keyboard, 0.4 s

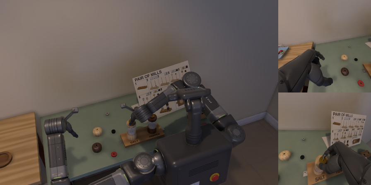R -62 1010 994, -38 92 9, 23 0 97, 12, tips 16 28 125, 16 64 125, 6 45 63, -10 43 56, -22 42 51. L -348 910 835, 31 92 24, 62 -1 -79, 48, tips 15 -4 124, 15 -89 125, 7 -44 74, -10 -40 66, -22 -39 60. Base. Camera 1164, -1 63 78, 100 2 0

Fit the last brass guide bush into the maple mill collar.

R> z50 thumb -1 -50 3 index -3 52 3 middle 0 -1 6 ring 0 -2 7 little 1 -1 3 L> x1
